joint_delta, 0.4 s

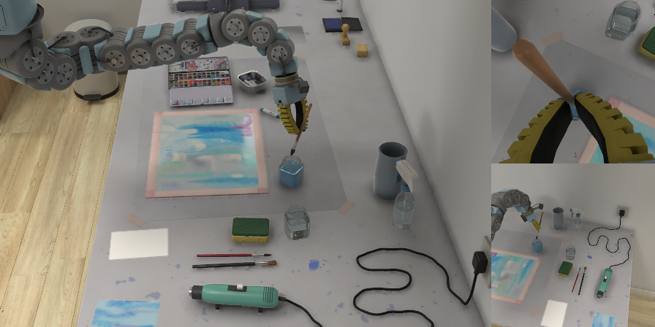R joints -52 31 28 4 -20 -31 40, 818 14 179, 20 -32 -92, -75 -66 7, 6. Torso joints 134. Base. Camera 637 -1611 1273, 2 81 -59, 100 -3 -1

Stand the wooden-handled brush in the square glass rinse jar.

R462487521486534524528499 B500500500
